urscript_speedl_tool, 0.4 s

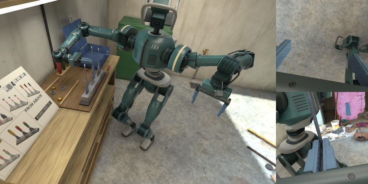R -237 496 903, 100 2 -4, -4 0 -100, 6. L 368 437 507, 0 100 0, -81 0 59, 110. Base. Camera 1481, 8 61 79, 99 -13 0

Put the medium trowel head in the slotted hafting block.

speedl(in_tool([-0.008, 0.001, 0.000, 0.02, 0.00, -0.02]), a=5) # right
rq_move(255) # right
speedl(in_tool([0.000, 0.000, 0.000, 0.00, 0.00, 0.00]), a=5) # left
rq_move(0) # left
set_base([0.000, 0.000, 0.000])
